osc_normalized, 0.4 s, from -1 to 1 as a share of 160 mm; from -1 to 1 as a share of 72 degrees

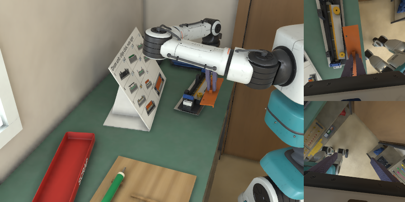R 290 -331 321, 0 0 -100, 0 -100 0, 128. L 381 198 111, -7 -11 -99, -59 -80 13, 11. Base. Camera -620 752 782, 80 -24 -55, -28 -96 1

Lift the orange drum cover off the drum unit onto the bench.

[0.000, 0.000, 0.000, 0.000, 0.000, 0.000, -1.00, -0.118, -0.008, -0.388, -0.013, 0.015, 0.010, 1.00, 0.000, 0.000, 0.000]
